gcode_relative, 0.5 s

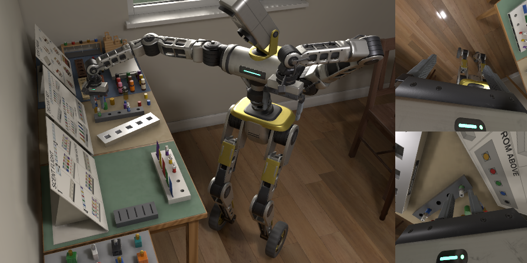R 324 -694 884, 0 0 -100, 45 -89 0, 32. L 337 222 1191, 0 0 -100, 0 -100 0, 110. Base. Camera 1532 627 2015, -68 -43 -60, -53 85 0

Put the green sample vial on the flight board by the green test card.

T1 G91 G1 X0.2 Y0.3 Z-29.9
